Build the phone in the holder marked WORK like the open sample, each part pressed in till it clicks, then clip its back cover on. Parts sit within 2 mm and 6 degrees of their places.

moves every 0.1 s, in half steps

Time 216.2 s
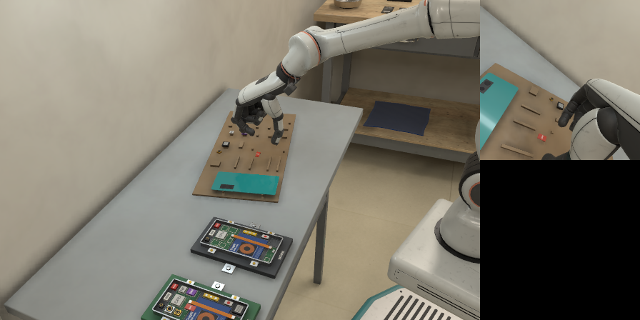C534 R506659510501600502407500537032t521520675i525585657m509562605r486557594l470555585e624567451

R503508497501498499500t502516479
R501508496503500497500t502513484
R500508497504500499500t501510491
R500508497503498500500t501506498
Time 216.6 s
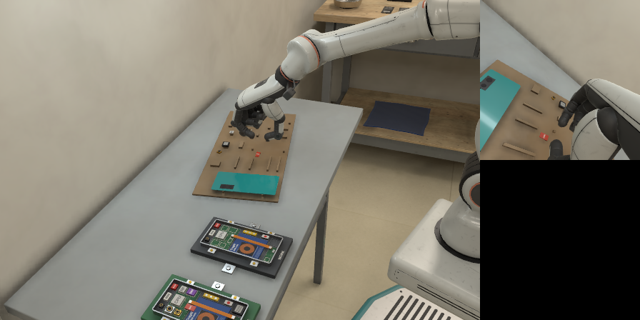C534 R506661509502600503407501536016t524536656i525585657m509562605r486557594l470555585e623567451

R500506497t500505499
R501506499t500505500
R501506499501500499500t500505500
R501506499t500505500
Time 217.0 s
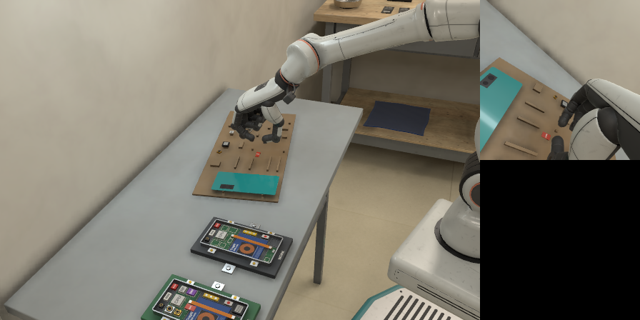C534 R506663509503600505407501536008t524543655i525585657m509562605r486557594l470555585e623567452

R501506499503498500500t500505500
R503508500t500503499i500497499
R501506499t501511495i502488494m500500497r500500497l500501497
R501506499t500502500i500499500m500500501r499500500l501500500
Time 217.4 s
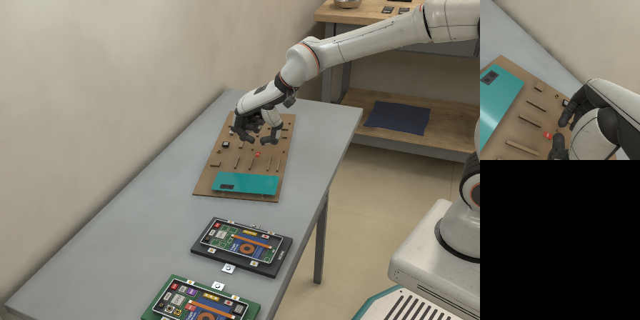C534 R505665509503600506406500535001t524549654i526581655m509561604r486557593l470556584e622567452

R503506500t501504499i501497499m499500500r500500499l501500499
R503506500t499496502i499506503m499501502r500500502l501500501
R501504499t500497501
R501502499m500500501l500500501
